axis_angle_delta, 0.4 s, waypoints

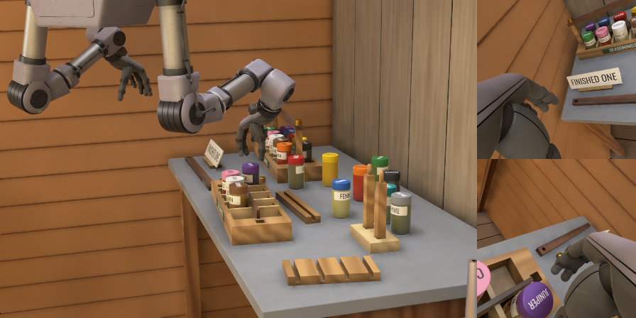R 375 -177 138, 2 0 -100, 26 97 1, 62, tips 15 8 124, 24 85 126, 5 86 126, -11 41 65, -27 38 59. L 385 300 266, 0 0 -100, -100 0 0, 96, tips 15 12 123, 26 -105 124, 5 -106 125, -16 -106 122, -40 -102 103. Base. Camera -1104 -1333 588, 75 61 -24, 63 -78 -3

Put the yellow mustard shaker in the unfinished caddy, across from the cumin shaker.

right position: 5.4 -2.0 1.1; rotation: 0.01 0.02 -1.00 23.5; gripper: 6.3; thumb: 0.0 0.0 0.0; index: 0.0 0.0 0.0; middle: 0.0 0.0 0.0; ring: 0.0 0.0 0.0; little: 0.0 0.0 -0.1
left position: 0.0 0.0 0.0; thumb: 0.0 0.0 0.0
base: 0.0 0.0 0.0
